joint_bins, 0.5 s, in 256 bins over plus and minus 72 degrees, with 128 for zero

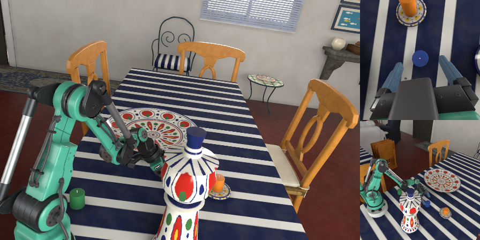R joints 25 27 146 -28 68 55, 305 -225 70, 16 -55 -82, -96 -28 0, 76. Camera -375 -211 598, 90 -3 -44, 4 -99 13

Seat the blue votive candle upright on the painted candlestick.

132 151 142 129 126 124 254
